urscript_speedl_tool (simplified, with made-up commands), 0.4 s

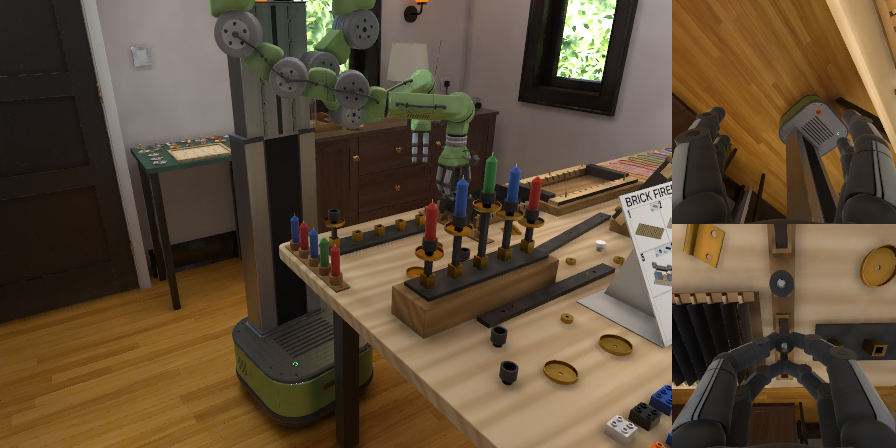R 339 497 1371, 0 100 0, -86 0 -51, 6, tips 19 -10 146, 18 12 146, -18 5 145, -18 -5 145. L 296 472 1722, 0 100 0, -13 0 -99, 126, tips 18 74 147, 18 -74 147, -18 -74 147, -18 74 147. Base. Camera 599, -1 40 92, 100 2 0

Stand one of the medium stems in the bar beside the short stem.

right: speedl(in_tool([-0.002, 0.012, -0.078, 0.00, 0.00, 0.04]), a=5)
right: rq_move(255)
right: set_thumb([0.000, 0.000, 0.000])
right: set_index([0.000, 0.000, 0.000])
right: set_middle([0.000, 0.000, 0.000])
right: set_ring([0.000, 0.000, 0.000])
left: speedl(in_tool([0.000, 0.000, 0.000, 0.00, 0.00, 0.00]), a=5)
left: rq_move(0)
left: set_thumb([0.000, 0.000, 0.000])
left: set_index([0.000, 0.000, 0.000])
left: set_middle([0.000, 0.000, 0.000])
left: set_ring([0.000, 0.000, 0.000])
set_base([0.000, 0.000, 0.000])
